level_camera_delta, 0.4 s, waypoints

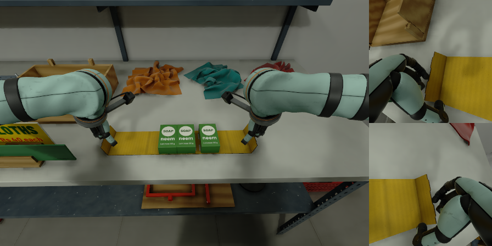R 188 372 308, -18 97 -16, 74 24 63, 27, tips 13 9 91, 14 62 90, 5 36 63. L -214 371 301, 19 97 -15, 76 -24 -60, 28, tips 13 -9 91, 14 -64 90, 5 -37 63. Base. Head 0 26. Camera 404, 0 70 71, 100 0 0

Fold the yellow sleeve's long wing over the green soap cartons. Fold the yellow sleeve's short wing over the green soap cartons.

R474499499500500500501t500500500i500503502m500500500 L526499500500500500501t500500500i500498501m500500500 B500500500
